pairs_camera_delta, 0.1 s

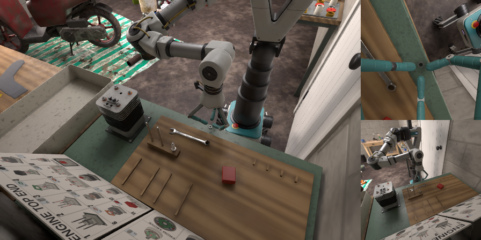R 122 26 806, 7 63 78, 99 -16 3, 22, tips 0 -17 167, 15 9 167, -15 9 167. Base. Camera 662, -7 -62 -78

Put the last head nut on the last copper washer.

position x=+0 y=+1 z=+2 rotation rx=+0.1 ry=+0.0 rz=+0.0 grip=-1 thumb thumb_x=+0 thumb_y=+0 thumb_z=+0 index index_x=+0 index_y=+0 index_z=+0 middle middle_x=+0 middle_y=+0 middle_z=+0 | base forward=+0 left=+0 turn_left=+0.0
